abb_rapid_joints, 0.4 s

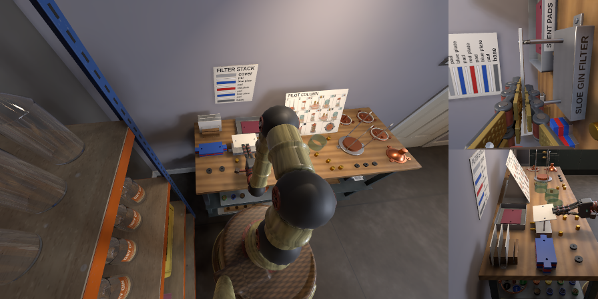R joints 20 14 72 106 -6 -93 89, 524 -143 114, 96 -23 -15, -15 3 -99, 3. Torso joints 266. Base. Camera 43 166 926, 52 -19 -83, -34 -94 0
MoveAbsJ [19.7,14.0,71.7,105.8,-6.5,-93.0,88.7], vmax, fine, tool0;
g_MoveTo 2.9;
Set_torso [266.1];
Set_base [0.0,0.0,0.0];

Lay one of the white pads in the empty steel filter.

MoveAbsJ [19.7,17.4,71.7,103.3,-6.4,-89.3,88.6], vmax, fine, tool0;
g_MoveTo 0.0;
